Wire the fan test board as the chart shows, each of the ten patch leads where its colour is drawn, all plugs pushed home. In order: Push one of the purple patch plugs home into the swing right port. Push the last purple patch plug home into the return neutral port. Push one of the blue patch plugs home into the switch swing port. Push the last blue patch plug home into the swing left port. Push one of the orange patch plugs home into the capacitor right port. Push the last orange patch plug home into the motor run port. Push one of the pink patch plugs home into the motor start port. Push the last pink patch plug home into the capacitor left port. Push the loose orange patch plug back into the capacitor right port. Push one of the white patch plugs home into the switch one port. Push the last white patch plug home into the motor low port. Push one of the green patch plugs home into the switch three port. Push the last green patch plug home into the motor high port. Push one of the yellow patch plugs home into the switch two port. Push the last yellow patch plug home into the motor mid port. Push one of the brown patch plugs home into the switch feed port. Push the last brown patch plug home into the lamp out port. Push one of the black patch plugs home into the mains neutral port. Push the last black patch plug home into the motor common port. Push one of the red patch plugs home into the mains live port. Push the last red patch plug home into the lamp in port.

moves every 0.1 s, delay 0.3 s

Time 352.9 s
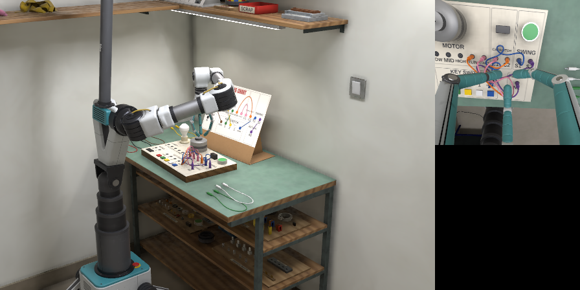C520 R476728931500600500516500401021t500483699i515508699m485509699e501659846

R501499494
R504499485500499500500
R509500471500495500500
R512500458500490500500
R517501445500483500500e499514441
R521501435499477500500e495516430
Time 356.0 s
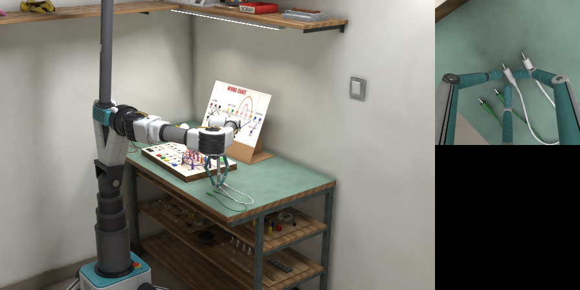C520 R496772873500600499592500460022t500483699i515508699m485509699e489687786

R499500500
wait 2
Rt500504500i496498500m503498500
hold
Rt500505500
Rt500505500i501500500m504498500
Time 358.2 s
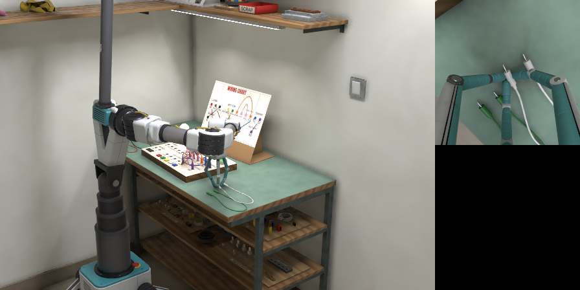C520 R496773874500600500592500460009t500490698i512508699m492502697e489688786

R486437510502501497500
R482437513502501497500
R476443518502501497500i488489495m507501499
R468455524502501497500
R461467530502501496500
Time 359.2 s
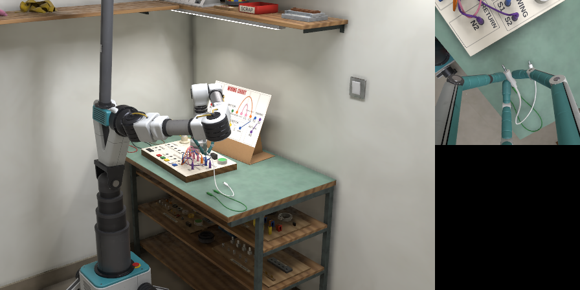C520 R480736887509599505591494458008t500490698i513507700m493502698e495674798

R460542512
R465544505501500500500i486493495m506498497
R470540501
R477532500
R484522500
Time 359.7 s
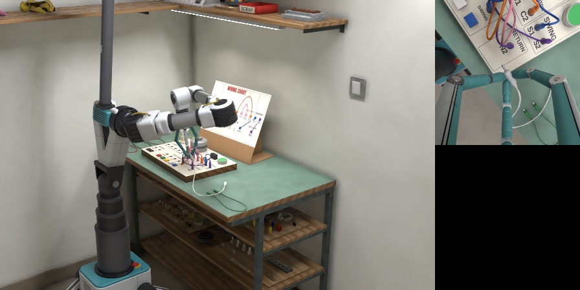C520 R461746898512599506590492457008t500490698i513507700m494502698e502669821

R491512500
R495505500i488490495m507500498
hold
hold
hold
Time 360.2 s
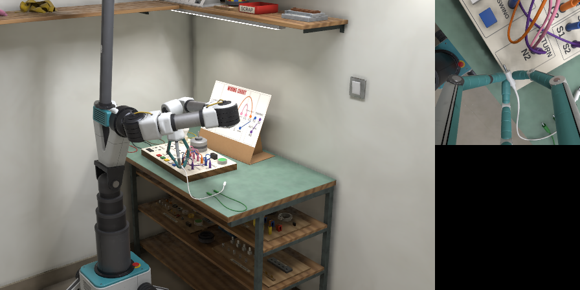C520 R452760898512599507590492457007t500491698i512508700m493501697e504674831

R499499501t500506498m507501498 B499500500
R501499502 B497500500
R504499504 B494500500
R507499506 B491501500
R510499508i488489494m507501498 B488501500
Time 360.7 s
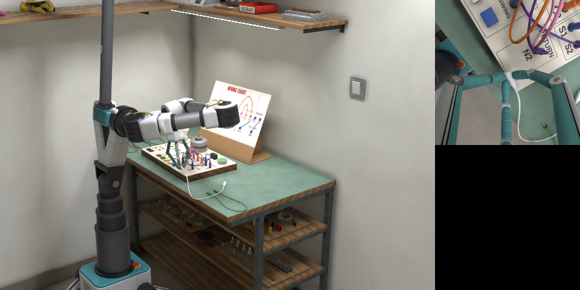C520 R451760898512599507590493457007t500491698i512508700m494501697e504674831

R512499509 B486501500
R512498510 B485501500
R513499509 B485501500
R511499509 B487500500
R510499508 B489500500
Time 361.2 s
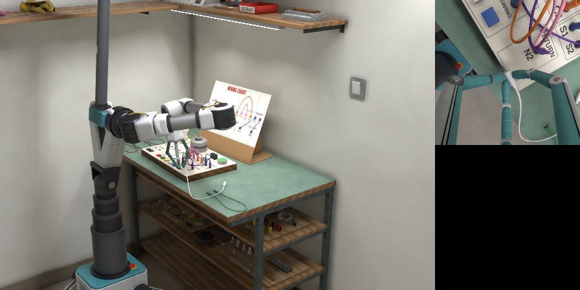C520 R451760898511599507590493457007t500491698i513507700m494501697e500675828

R508499507 B491500500
R505499505m507502499 B494500500
hold
hold
hold
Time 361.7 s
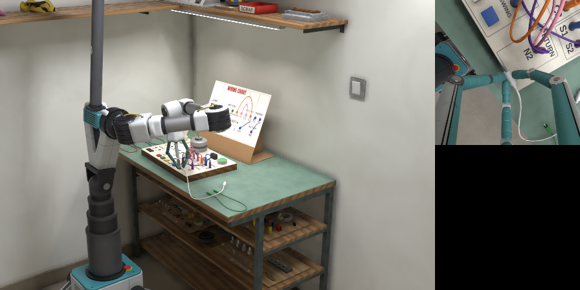C520 R451760898511599507590493457007t500491698i513507700m494501697e495676823

hold
R498500500i486493495m506498498
R498505499500499500500t500503499i489494496m503500499
R497510499t500502500i491495497m502501500
R496514498501498500500t500501500i493494498m501503500
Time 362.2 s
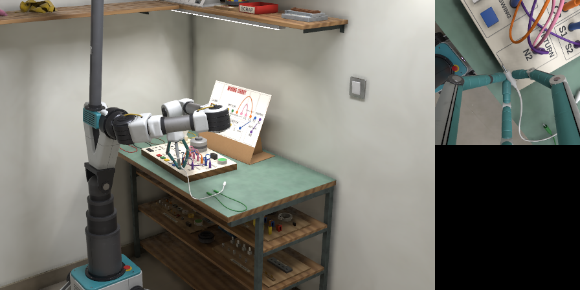C520 R451760898512599507590493457007t500491698i513507700m494502697e495676823

R497514498504498501500t500500499i495495498m500504500
R499511496510497505500t500500499i496495498m500504500
R501506494517497509500m500504501
R503503492522496513500t500500501i496496498m499504501
R503503492526495515500
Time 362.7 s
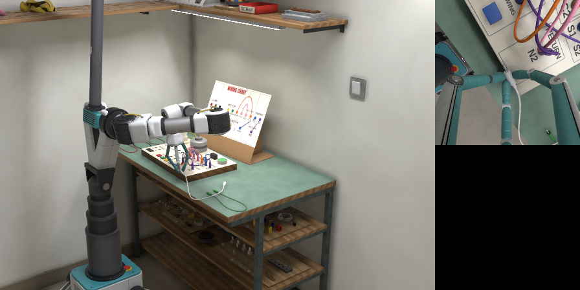C520 R451765898510599510591494459009t500490698i513508700m493502697e495678822

R503504492527494516500i496497499
R503505493528494517500i496498499
R503505494529494517500m501501500
R503505495529494517500i495499499m500499500
R505505496527495515500m499500500
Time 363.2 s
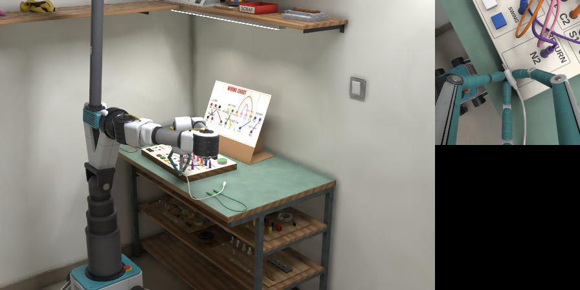C520 R451766897489590542592525469012t500489699i515507700m491505698e484689786

R506506497526495514500
R507506498523496512500m501502500
R506506498519497510500i498498500m502502500
R504504498514498507500m502501500
Rt500501499m501500500
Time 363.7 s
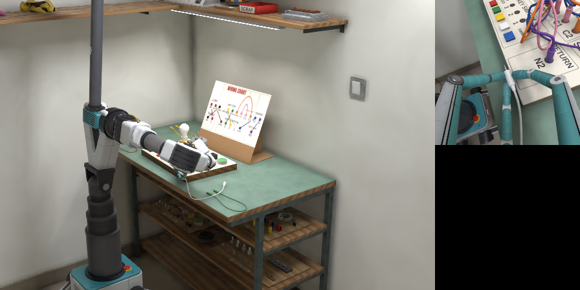C520 R450766897464562570583555494012t500489699i513507699m489504698e465695762

Ri496499499m501499500
hold
Rt500502500
hold
R498497501t500506498i491497497m506497498
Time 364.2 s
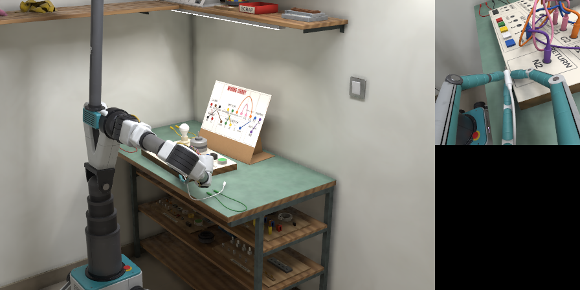C520 R451767896458547578578562505012t500487699i512505699m491506699e463696761

R498496501t500510497i486493495m511494496
R497489502497500498500t500511496i484492494m512493495
R496482503494500495500m512493495
R494471507488500492500t500510497i485491494m512493495
R493464510483499489500i484491494m513493495
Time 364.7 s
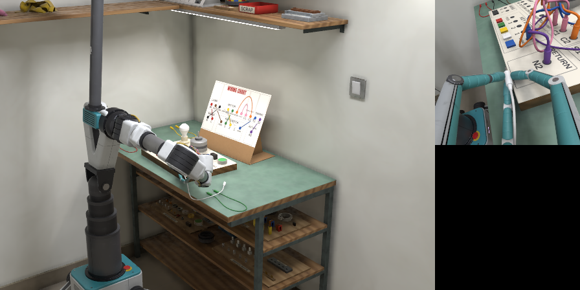C520 R451767897458547578578562504008t500490699i510506699m492505698e463696760

R494460514479499486500t500512496i483489493m515492494
R494458518474499482500t500514495i480488492m517490493e543486542
R495456522471500480500t500515494i479487490m518490492e557475565
R495458527469500479500e565459591
R494463532469501478500
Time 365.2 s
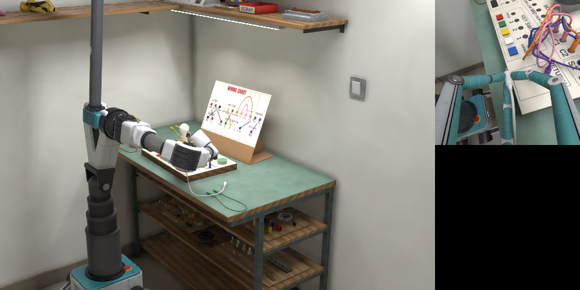C520 R450755899466567565587550494007t500490699i510506699m493504698e465694763

R492471534470501479500
R490479537471500480500
R489485540471499481500e510445631
R488491543471499482500e493450629
R488497547470499482500e477458629
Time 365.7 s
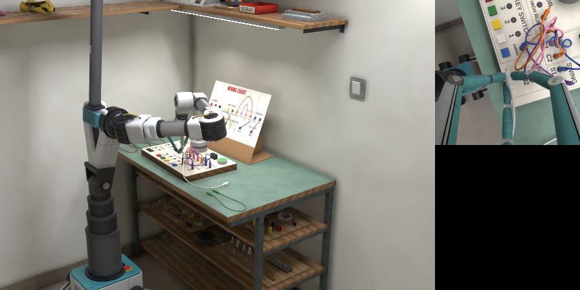C520 R449742909491595529597515480007t500491698i510506699m493504698e490678802

R487502551470499481500
R487511552471498482500
R487521550473498483500e447500610
R489529543478498486500e446503589
R491533533484499489500e454508567
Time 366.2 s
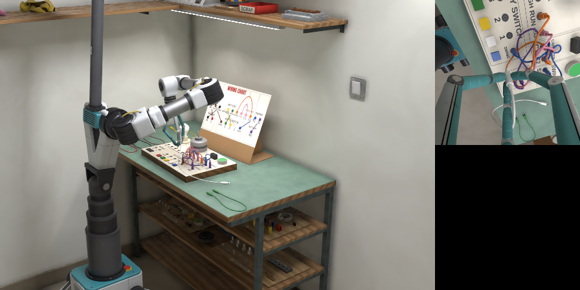C520 R447740926518597485596480483007t500491698i510506699m493504698e487657859

R494531521491499493500e469512543
R497526510
R499519504
R500509501
hold
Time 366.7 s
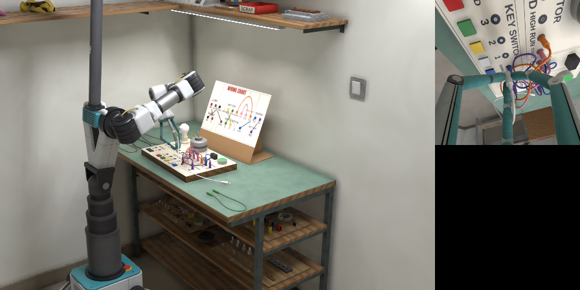C520 R444751940534585460591460493007t500491698i510506699m493504698e465658897

hold
hold
R500502499502500501500
R501504497504500502500
R503508494508500504500
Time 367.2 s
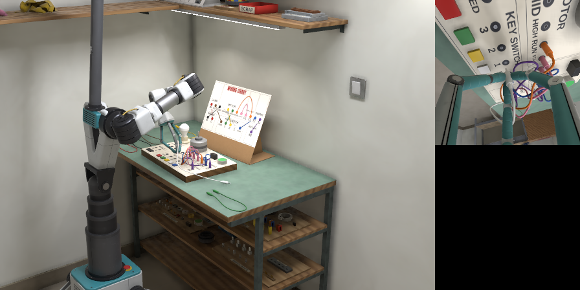C520 R444755940535585460591460493007t500491698i510506699m493504698e465661899

R505510492509500505500
R505510493509500505500
R503509494506500504500
R501508497
R499507499
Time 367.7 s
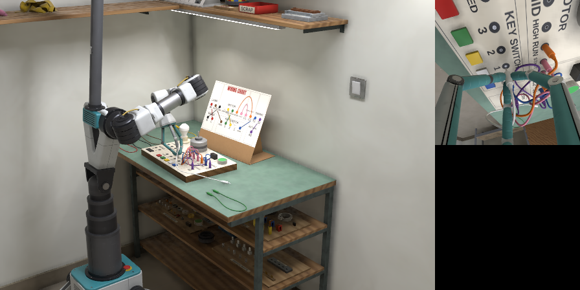C520 R446758939531590468593465490007t500491698i510506699m493504698e469661894

R499505500
R499503500
R499502500
hold
hold
